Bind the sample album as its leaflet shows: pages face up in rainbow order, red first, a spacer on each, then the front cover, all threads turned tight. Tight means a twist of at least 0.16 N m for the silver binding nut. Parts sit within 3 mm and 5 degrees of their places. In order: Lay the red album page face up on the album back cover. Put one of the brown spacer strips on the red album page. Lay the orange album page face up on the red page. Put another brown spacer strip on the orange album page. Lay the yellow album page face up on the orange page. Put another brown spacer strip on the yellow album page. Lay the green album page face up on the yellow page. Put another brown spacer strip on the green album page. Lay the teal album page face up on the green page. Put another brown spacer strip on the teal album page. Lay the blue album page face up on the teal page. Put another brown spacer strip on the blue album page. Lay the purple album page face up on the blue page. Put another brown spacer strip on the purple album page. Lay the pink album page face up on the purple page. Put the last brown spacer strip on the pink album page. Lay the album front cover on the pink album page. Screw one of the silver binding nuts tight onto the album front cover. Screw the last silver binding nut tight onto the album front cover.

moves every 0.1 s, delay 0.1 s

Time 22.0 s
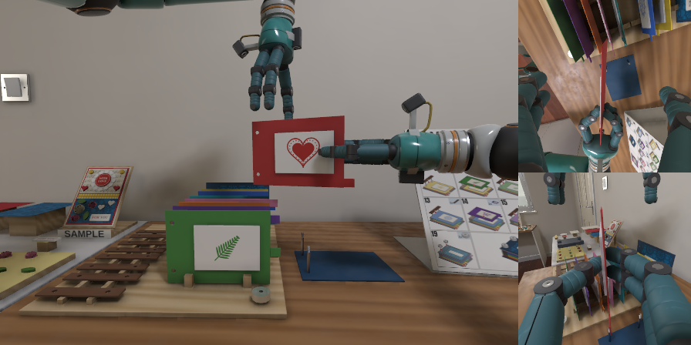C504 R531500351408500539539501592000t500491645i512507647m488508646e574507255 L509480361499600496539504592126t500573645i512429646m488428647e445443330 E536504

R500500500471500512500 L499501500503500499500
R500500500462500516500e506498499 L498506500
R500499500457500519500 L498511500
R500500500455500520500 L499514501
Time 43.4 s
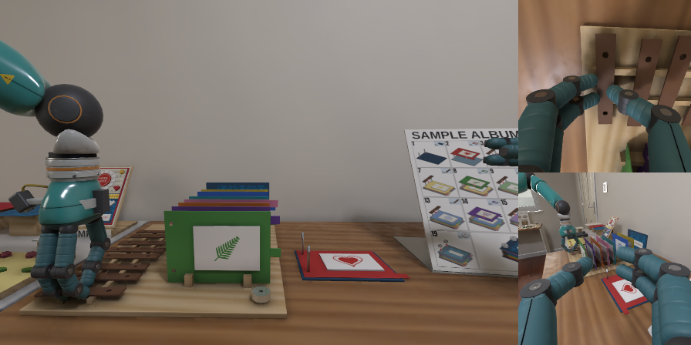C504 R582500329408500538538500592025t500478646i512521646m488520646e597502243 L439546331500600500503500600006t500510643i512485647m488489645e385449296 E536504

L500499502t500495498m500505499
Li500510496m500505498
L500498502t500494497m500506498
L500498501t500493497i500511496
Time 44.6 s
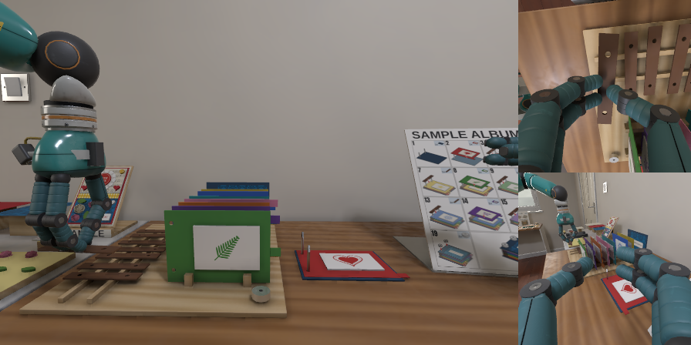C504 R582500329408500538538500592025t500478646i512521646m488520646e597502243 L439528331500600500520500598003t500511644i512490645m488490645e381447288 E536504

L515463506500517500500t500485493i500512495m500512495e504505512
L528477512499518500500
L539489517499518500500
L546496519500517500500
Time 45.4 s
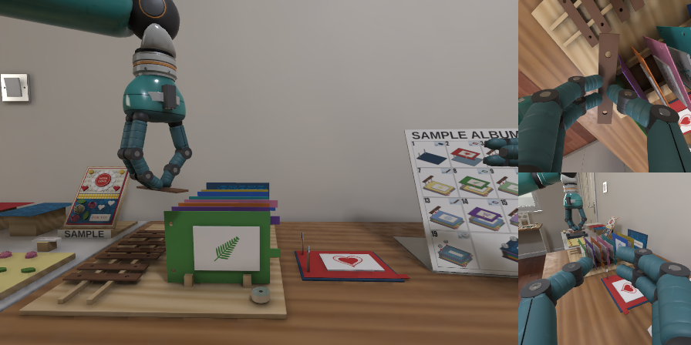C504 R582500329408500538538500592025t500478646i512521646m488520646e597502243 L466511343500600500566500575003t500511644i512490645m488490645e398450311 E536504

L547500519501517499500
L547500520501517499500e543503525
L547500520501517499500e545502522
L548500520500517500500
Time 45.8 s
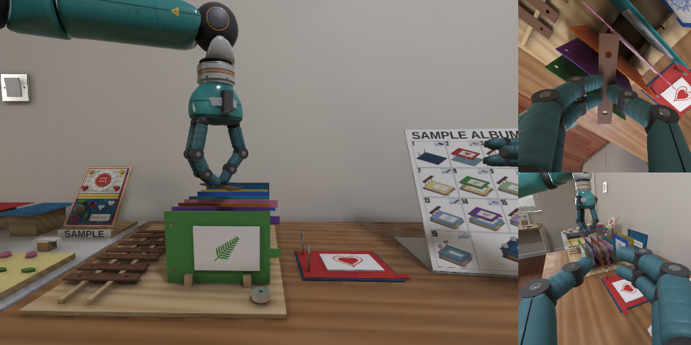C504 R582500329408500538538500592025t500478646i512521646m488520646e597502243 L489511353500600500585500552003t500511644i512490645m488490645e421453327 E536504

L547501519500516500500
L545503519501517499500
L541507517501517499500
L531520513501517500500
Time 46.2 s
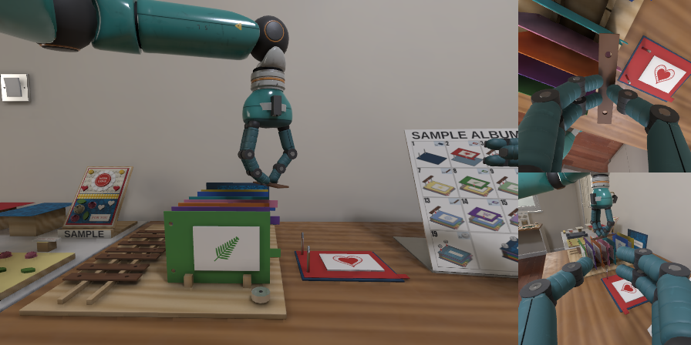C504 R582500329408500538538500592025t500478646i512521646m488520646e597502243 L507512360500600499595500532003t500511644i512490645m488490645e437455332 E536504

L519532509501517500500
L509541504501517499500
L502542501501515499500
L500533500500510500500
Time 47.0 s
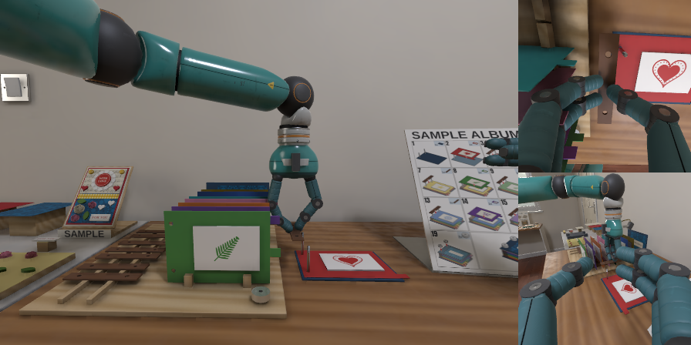C504 R582500329408500538538500592025t500478646i512521646m488520646e597502243 L517534364500600500600500496003t500511644i512490645m488490645e448466335 E536504

hold
L506502499502500501500
L512504498503500501500
L513505497502500501500
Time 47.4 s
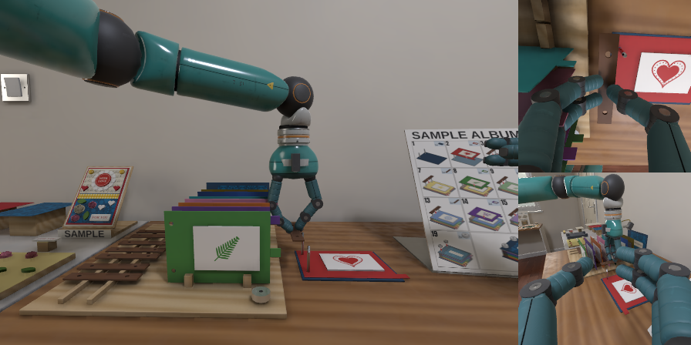C504 R582500329408500538538500592025t500478646i512521646m488520646e597502243 L518535364500600501600500496003t500511644i512490645m488490645e449466335 E536504

L510506498502500501500
L505507499
L501507500
L500507500
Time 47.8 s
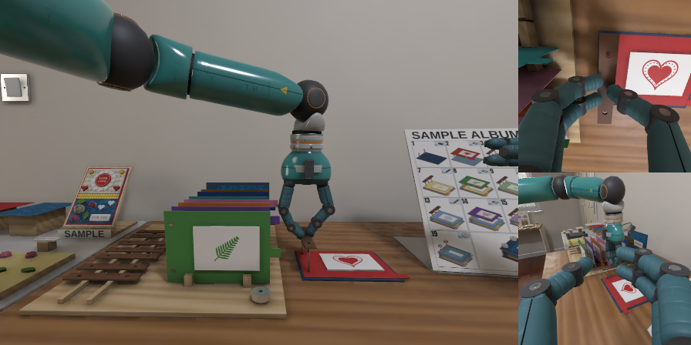C504 R582500329408500538538500592025t500478646i512521646m488520646e597502243 L522537363499600504600501496003t500511644i512490645m488490645e453467335 E536504

L500506500
L500506500
L500505501
L500503500
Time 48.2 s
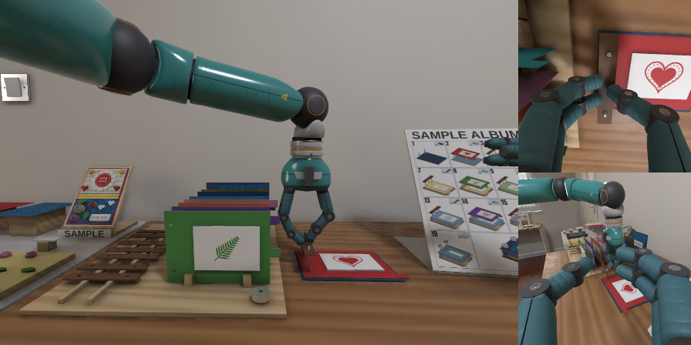C504 R582500329408500538538500592025t500478646i512521646m488520646e597502243 L522540363499600504600501496003t500511644i512490645m488490645e453468335 E536504

L500501500
hold
hold
L500505500
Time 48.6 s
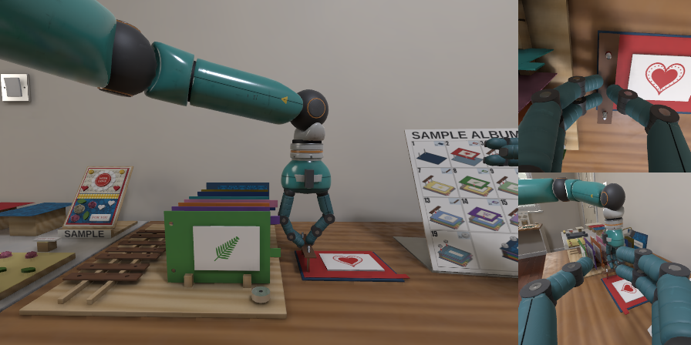C504 R582500329408500538538500592025t500478646i512521646m488520646e597502243 L522541363499600504600501496003t500511644i512490645m488490645e453469335 E536504

L500510500
L500514500
L500516500
L500513500
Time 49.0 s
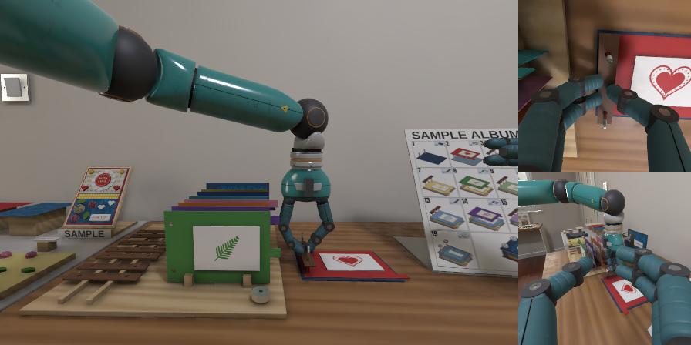C504 R582500329408500538538500592025t500478646i512521646m488520646e597502243 L522545363499600504600501496003t500511644i512490645m488490645e454471336 E536504

L500509500
hold
L500501500
hold
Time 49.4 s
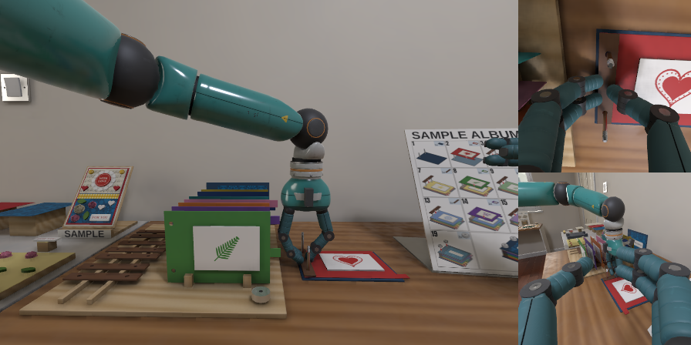C504 R582500329408500538538500592025t500478646i512521646m488520646e597502243 L522549363499600503600501496003t500511644i512490645m488490645e454473336 E536504

L500500500
Lt500485492
Lt500489494i500508496m500508496
L500499500t500498499i500501499m500501499
L500492500t500504501i500496501m500496501
L500483500t500505502i500495502m500495502
L500469500t500505502
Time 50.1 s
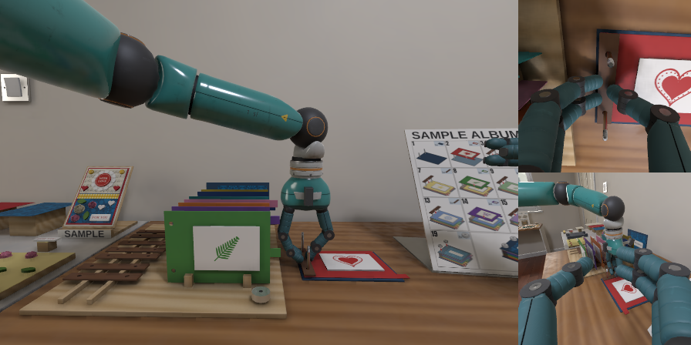C504 R582500329408500538538500592025t500478646i512521646m488520646e597502243 L522547363499600504600501496004t500511644i512490645m488490645e454472336 E536504

L500460499500499500500t500502501
L500461499500492500500m500499500
L500470500499485500500
L498476500499481500500
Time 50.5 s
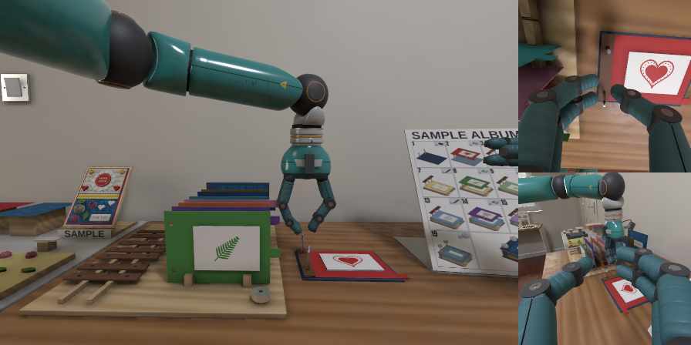C504 R582500329408500538538500592025t500478646i512521646m488520646e597502243 L522531363499600504600501504013t500515646i512485647m488486647e452464335 E536504

L496478500499481500500
L494479499500481500500
L492481499500481499500
L489484498499482499500
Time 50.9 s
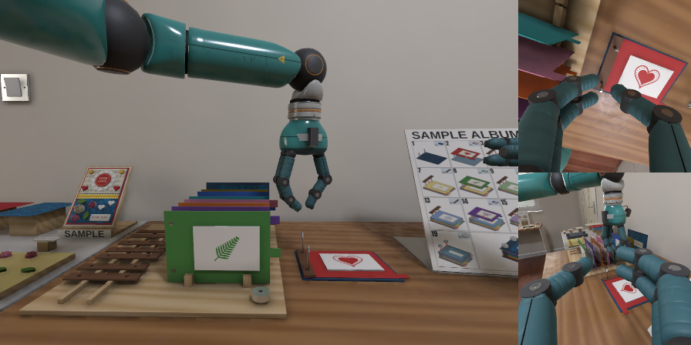C504 R582500329408500538538500592025t500478646i512521646m488520646e597502243 L520522363498600503596501530013t500515646i512485647m488485647e451461335 E536504

L486485499499482500500e489488498
L484488498500481500500
L482489498500481500500
L478492498499482500500
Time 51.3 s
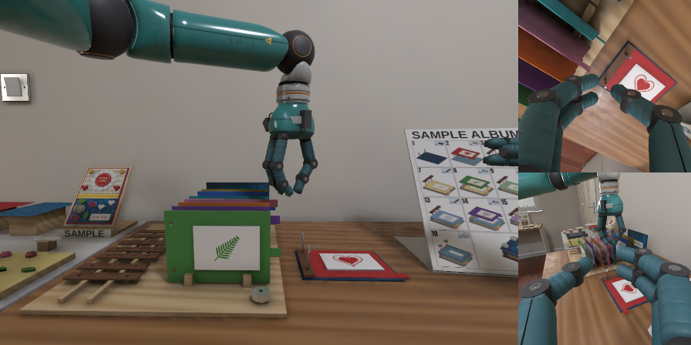C504 R582500329408500538538500592025t500478646i512521646m488520646e597502243 L515516363499600503583500555013t500515646i512485647m488485647e445456334 E536504

L476493498499482499500
L473496497499481499500
R499500500 L471498497500481500500
R493500503 L471499497500482500500
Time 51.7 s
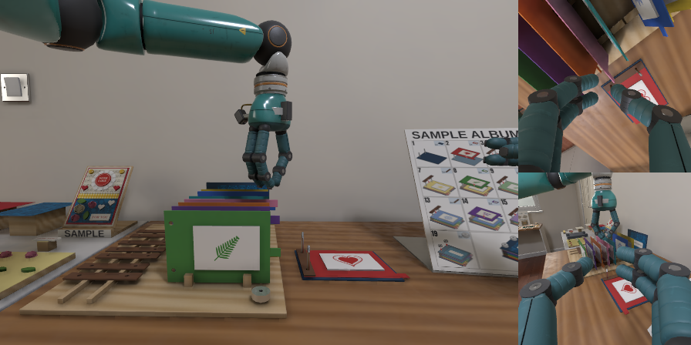C504 R582500329408500538538500592025t500478646i512521646m488520646e597502243 L504513361499600501564499577013t500515646i512485647m488485647e435454332 E536504

R485500506 L471500497499482500500
R474500511 L471500497499481500500
R465500515 L471500497499481500500
R460500516 L472500497499482500500
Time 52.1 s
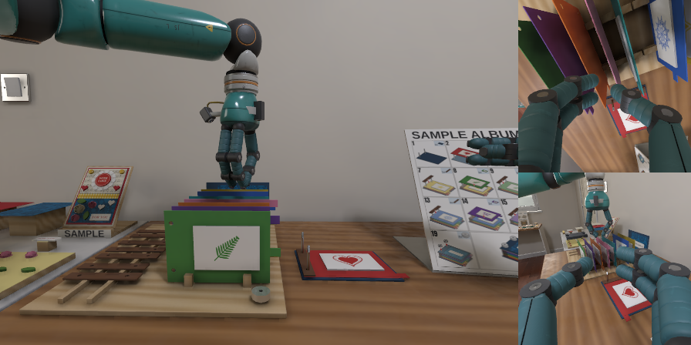C504 R575500332408500538538500592025t500478646i512521646m488520646e595505244 L491512360499600501540499592013t500515646i512485647m488485647e423453328 E536504

R460500516 L472500497500482500500
R461500516 L475503497500482500500
R462499516 L480506498499483499500
R470500513 L489510499499489500500
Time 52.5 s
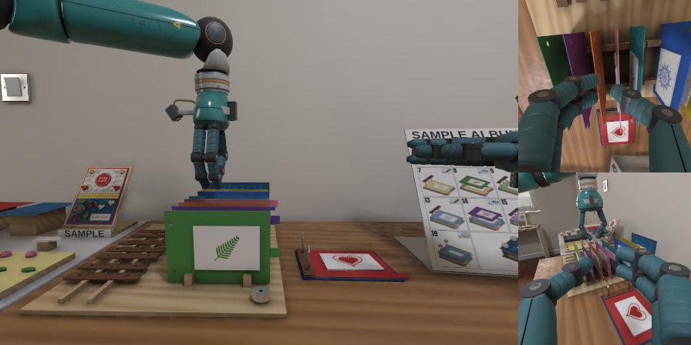C504 R558500339408500538538500592025t500478646i512521646m488520646e587509247 L480513359500600501513499599013t500515646i512485647m488485647e413452323 E536504

R481500508 L497511500500495500500
R492500504 L500508500
hold
hold
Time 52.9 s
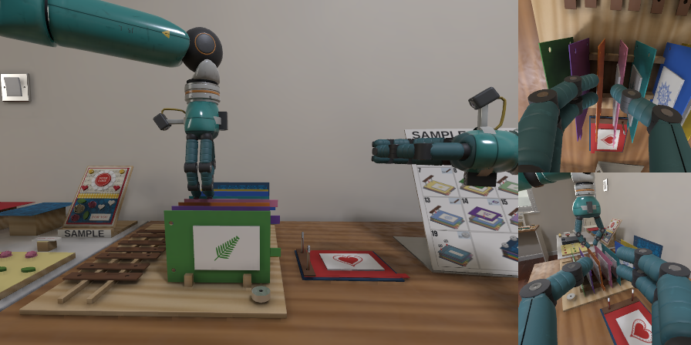C504 R549500343408500538538500592025t500478646i512521646m488520646e583510250 L477517358500600500502500600013t500515646i512485647m488485647e411453322 E536504

hold
L501505497
L501510494
L500512495
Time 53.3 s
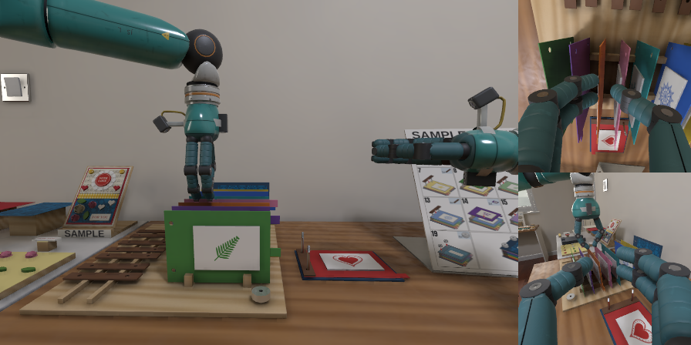C504 R549500343408500538538500592025t500478646i512521646m488520646e583510250 L477518357500600500503500600013t500515646i512485647m488485647e410453322 E536504

L500512497
L500508499
hold
hold
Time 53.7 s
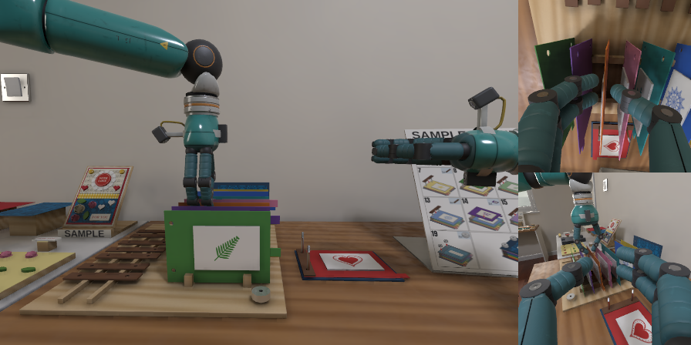C504 R549500343408500538538500592025t500478646i512521646m488520646e583510250 L477522356500600500503500600013t500515646i512485647m488485647e410454322 E536504

Li500500499
Lt500495500i500505500m500505500
Lt500494500i500506500m500506500
Lt500494500m500506500
Lt500494500i500506500m500506500
L500499500t500498499i500502499m500502499
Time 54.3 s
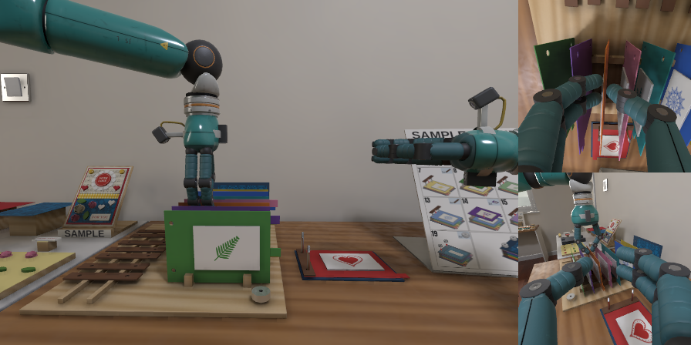C504 R549500343408500538538500592025t500478646i512521646m488520646e583510250 L477522356500600500503500600002t500510646i512490647m488490647e410454322 E536504

L500493500t500495498i500504498m500504498
L500486500t500491495i500507496m500507496
L500477500t500487494i500509496m500510496
L500468499t500488494e500490497
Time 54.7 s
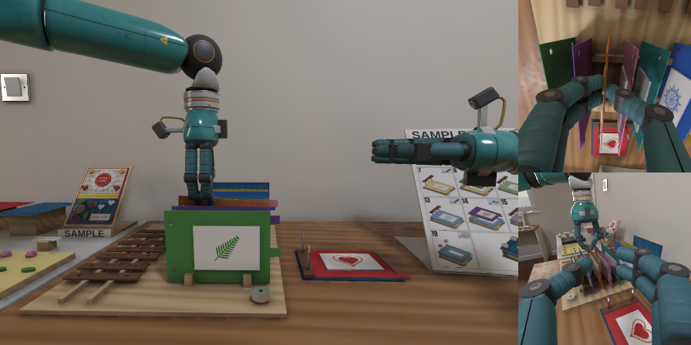C504 R549500343408500538538500592025t500478646i512521646m488520646e583510250 L477519356500600500503500600000t500508645i512493646m488493646e410454322 E536504

L499458499
L500450499m500509496
L500448500
L503451500499502500500
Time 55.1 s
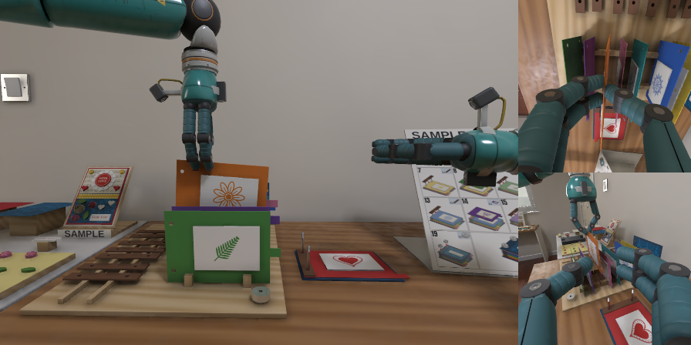C504 R549500343408500538538500592025t500478646i512521646m488520646e583510250 L477502356500600501502499600000t500507645i512493646m488493646e410449321 E536504

L513463501499507501500
L525477503498512501500
L539491506498514501500e538495515
R499500500 L549499507498515500500e546496516
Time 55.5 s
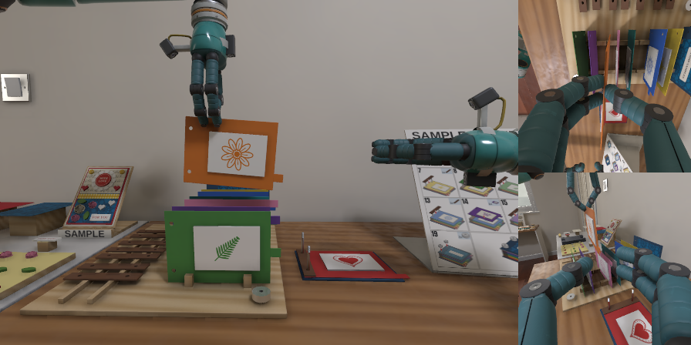C504 R549500343408500538538500592025t500478646i512521646m488520646e583510250 L482485357500600499512501599000t500507645i512493646m488493646e418446324 E536504

R495500502 L551502507499514500500e548499514
R489500505 L547503507499513500500e546500510
R479500509 L534503505499510500500
R471499512 L521501503500506500500
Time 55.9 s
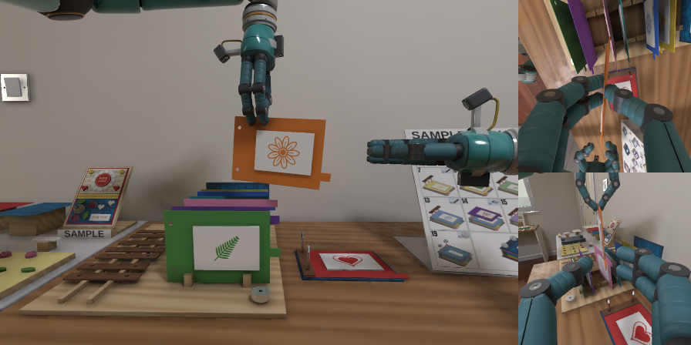C504 R546500344408500538538500592025t500478646i512521646m488520646e581510250 L503485360498600496533504594000t500507645i512493646m488493646e439445330 E536504

R469499512 L509500501500503500500
R472500511 L503500500
R480501509
R487500506
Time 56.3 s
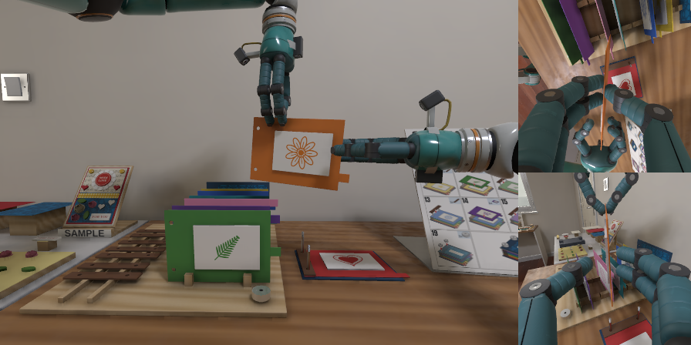C504 R533500350408500538538500592025t500478646i512521646m488520646e574508255 L509485361498600496539505592000t500507645i512493646m488493646e445445331 E536504

R493499503
hold
hold
hold
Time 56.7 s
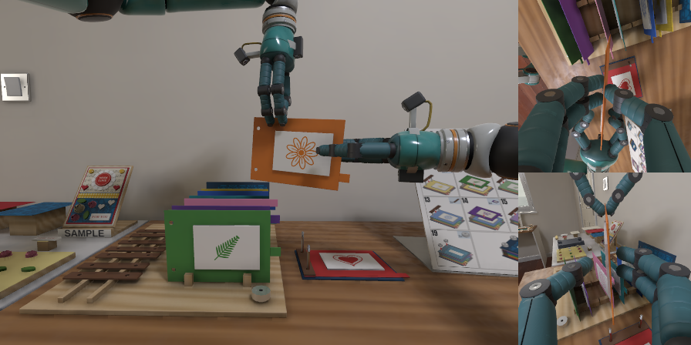C504 R530500351408500538538500592025t500478646i512521646m488520646e573508255 L509485361498600496539505592000t500507645i512493646m488493646e445445331 E536504

Rt500505500i500496500m500496500
hold
Rt500505500i500496500m500496500
Rt500505500i500496500m500496500
Rt500505500i500496500m500496500
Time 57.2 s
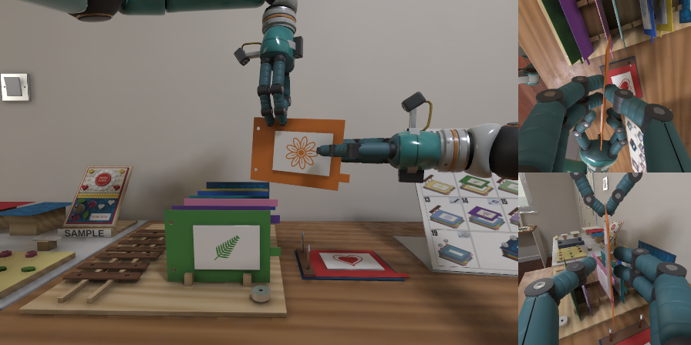C504 R530500351408500538538500592016t500483646i512517646m488517646e573508255 L509485361498600496539505592000t500507645i512493646m488493646e445445331 E536504

Rt500505500i500496500m500496500
Rt500505500i500496500m500495500
Rt500505500i500496500m500495500
Rt500505500i500496500m500495500
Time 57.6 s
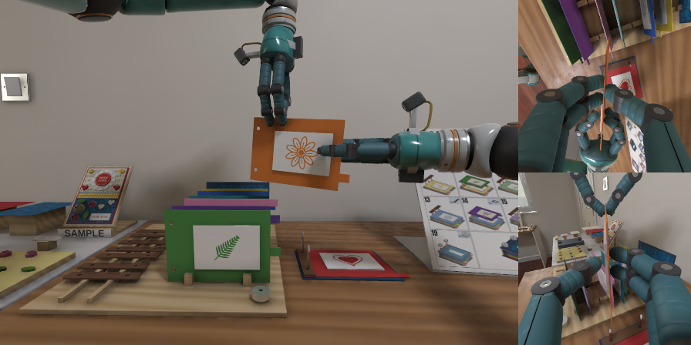C504 R530500351408500538538500592007t500489646i512513646m488512647e573508255 L509485361498600496539505592000t500507645i512493646m488493646e445445331 E536504

Rt500505500i500496500m500495500
Rt500500499i500498500m500500499
Rt500505497i500497498m500496498
R500500500t500510495i500493497m500492496
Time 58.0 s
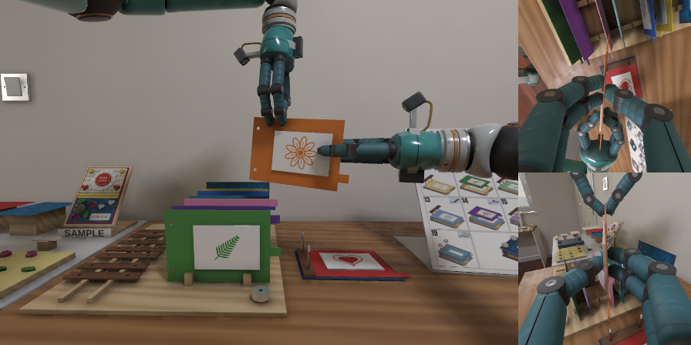C504 R530500351408500538538500592002t500491646i512511647m488510647e573508255 L509485361498600496539505592000t500507645i512493646m488493646e445445331 E536504

Rt500514493i500491496m500489496 Lm500510495
Rt500513494
Lt500494498i500504499m500505498
Lt500499500i500501500m500500501
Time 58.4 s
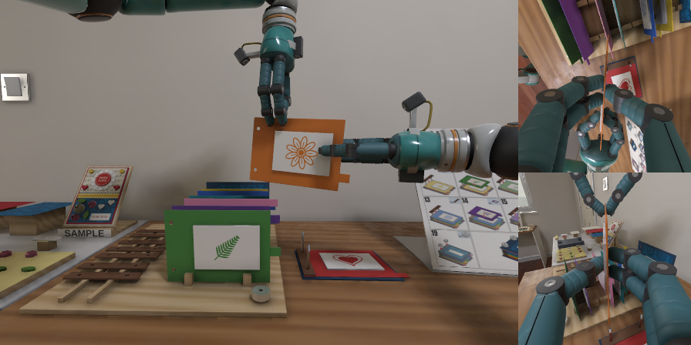C504 R530500351408500538538500592000t500493645i512510646m488509646e573508255 L509485361498600496539505592000t500507645i512493646m488493646e445445331 E536504

Lt500501500i500499500m500498500
Lt500503500i500497500m500497500
Lt500504499i500496499m500496499
Lt500508500i500492500m500492500
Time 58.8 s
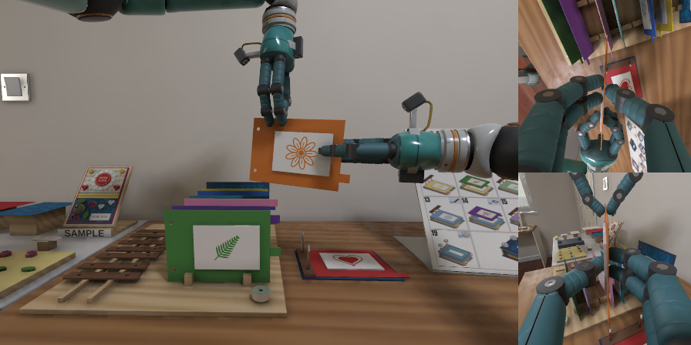C504 R530500351408500538538500592000t500493645i512510646m488509647e573508255 L509485361498600496538505592002t500510645i512491646m488491647e445445331 E536504

Lt500516500i500484500m500485500
Lt500522500i500478500m500478500
Lt500526500i500474500m500474500
Lt500527500i500472500m500473500
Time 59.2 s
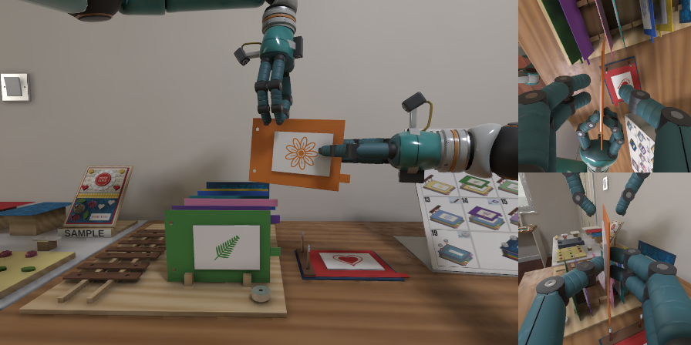C504 R530500351408500538538500592000t500493645i512510646m488509647e573508255 L509485361498600496538505592039t500529646i512473646m488473647e445445331 E536504

Lt500527500i500472500m500472500
Lt500528500i500472500m500472500
Lt500521500i500478500
Lt500511500m500486499
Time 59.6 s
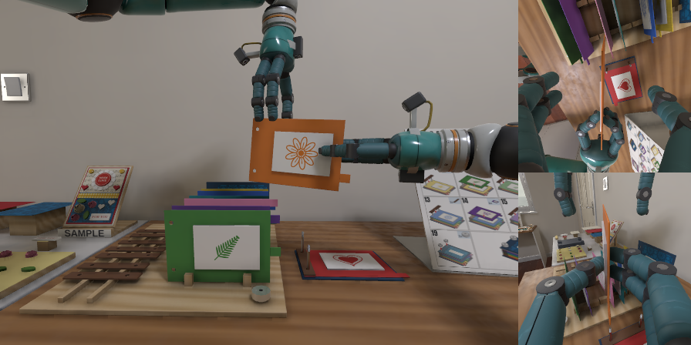C504 R530500351408500538538500592000t500493645i512510646m488509647e573508255 L509485361498600496538505592109t500564646i512437647m488438648e445445331 E536504

Lt500507499
hold
Lt500502500
hold
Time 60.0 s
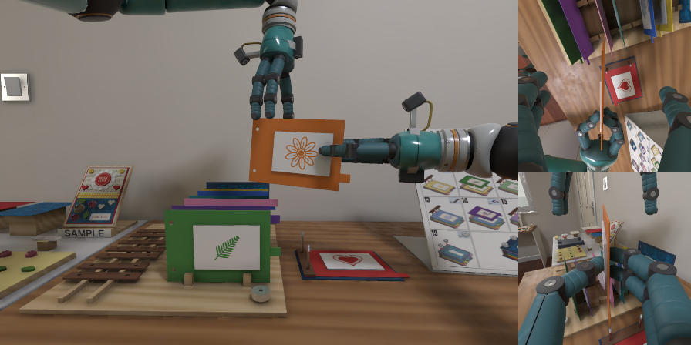C504 R530500351408500538538500592000t500493645i512510646m488509647e573508255 L509485361498600496538505592126t500573645i512429647m488428647e445445331 E536504

L500497500t500499500
L500491500
L500487500501500499500
L499487499
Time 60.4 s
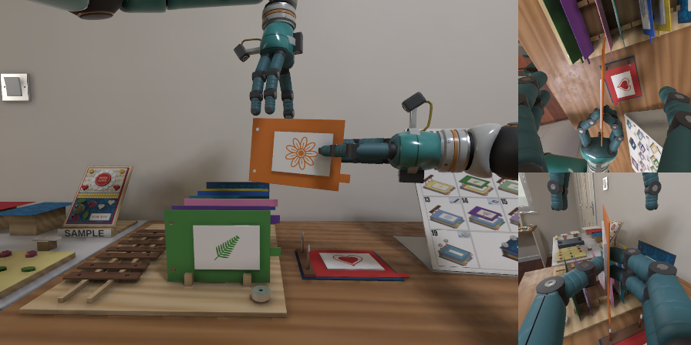C504 R530500351408500538538500592000t500493645i512510646m488509647e573508255 L509483361498600496538505592126t500572646i512429647m488428647e445445331 E536504

R500500500494500503500 L498490499502500499500
R500500500483500508500e504498499 L499495499503500499500
R500500500471500512500 L500501499
R500500500461500516500 L500507499501500499500
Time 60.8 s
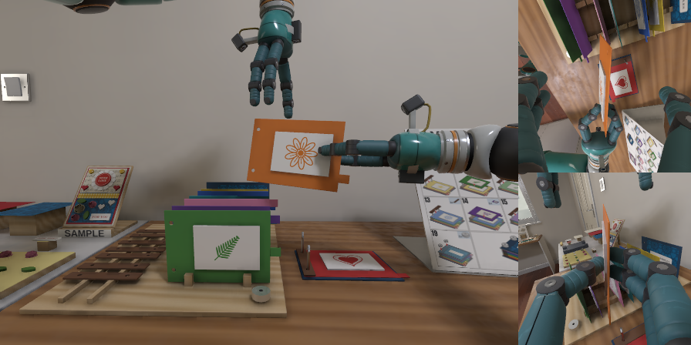C504 R530500351408500538538519591000t500493645i512510646m488509647e573508255 L509479361500600499538501592126t500572645i512429647m488428647e444443330 E536504

R500500500456500519500 L499513499
R500500500455500519500 L499516500501500500500
R500500500455500519500 L499516500
R500500500455500520500 L499517500
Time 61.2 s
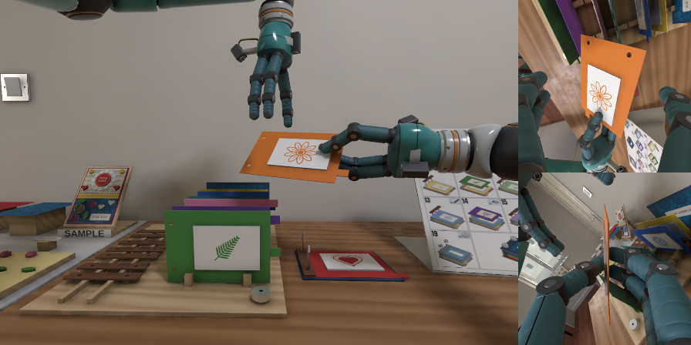C504 R530500351408500539524578557000t500493645i512510646m488509647e575507255 L509485360500600501539500592126t500572645i512429647m488428647e442445330 E536504

R500500500459499518500 L499516499
R500500500466499515500 L500514500
R500500500477500510500 L500509500
R500501500489500504500 L500504500
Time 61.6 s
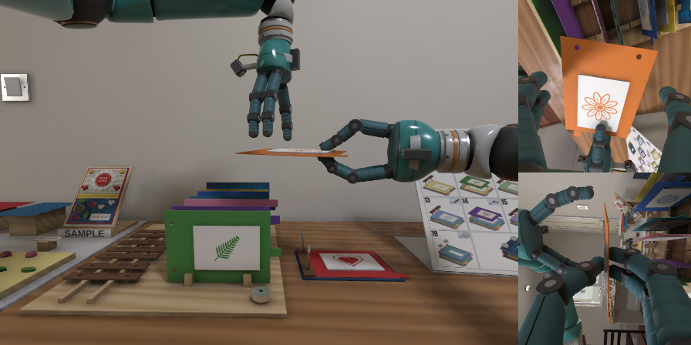C504 R530500351408500538502600505000t500493645i512510646m488509647e575507255 L508492360500600500539500592126t500572645i512429647m488428647e440448331 E536504

hold
hold
Rt500511495i500490496
L500502500500501500500
L499504500499503501500
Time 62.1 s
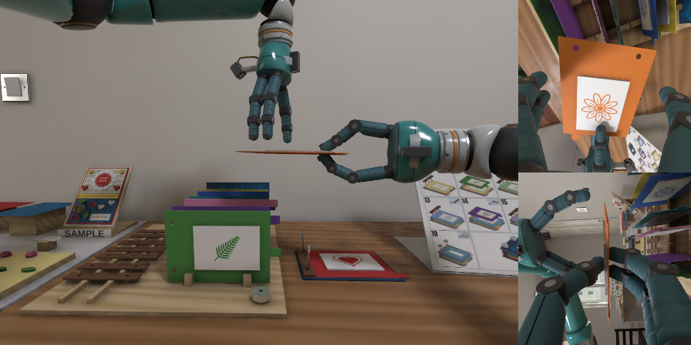C504 R530500351408500538500600500000t500493645i512510646m488509647e575507255 L508492360500600500539500592126t500572645i512429647m488428647e440448331 E536504

L498508501499505502500
L498513501499506503500
L499515501499505502500
L499514501
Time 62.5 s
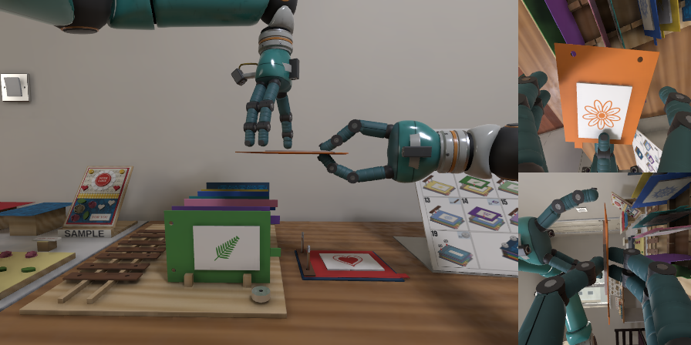C504 R530500351408500538500600500000t500493645i512510646m488509647e575507255 L507496360497600499545502589126t500572645i512429647m488428647e441449332 E536504

L499510500
hold
hold
L501500500
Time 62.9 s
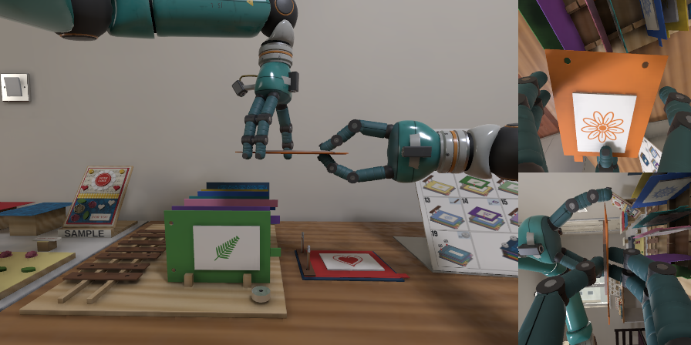C504 R530500351408500538500600500000t500493645i512510646m488509647e575507255 L507500360497600499546503589126t500572645i512429647m488428647e440451332 E536504

hold
Lt500492500i500508500m500509500
Lt500488500i500511500m500512500
Lt500492500i500504500m500505500
Lt500494502i500503501m500503501
Lt500482504i500513504m500513504
